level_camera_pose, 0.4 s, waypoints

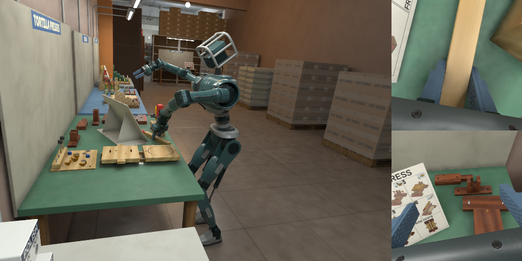R -450 190 1984, -83 49 -26, -36 -13 92, 110. L -231 568 1647, -30 90 33, 74 0 68, 30. Base. Camera 1387, 2 29 96, 100 -8 0
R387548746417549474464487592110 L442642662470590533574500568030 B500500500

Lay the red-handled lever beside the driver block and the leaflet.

L443642662470590533574500568046
